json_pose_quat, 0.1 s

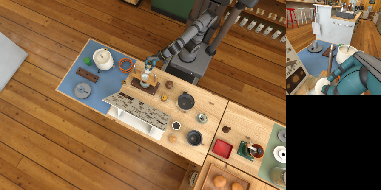R 431 -176 235, 61 0 -79, 0 -100 0, 3, tips 13 27 104, 14 48 105, 5 37 55. Base. Camera 874 49 1346, -23 -15 -96, -46 89 -3
{"arm": {"position": [0.431, -0.176, 0.235], "rotation": [0.001, 0.946, 0.000, 0.323], "gripper": 0.003, "thumb": [0.013, 0.027, 0.104], "index": [0.014, 0.048, 0.105], "middle": [0.005, 0.037, 0.055]}, "base": [0.000, 0.000, 0.000]}

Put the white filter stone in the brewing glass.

{"arm": {"position": [0.456, -0.185, 0.225], "rotation": [0.000, 0.946, 0.000, 0.325], "gripper": 0.000, "thumb": [0.014, 0.034, 0.102], "index": [0.014, 0.041, 0.103], "middle": [0.005, 0.037, 0.054]}}
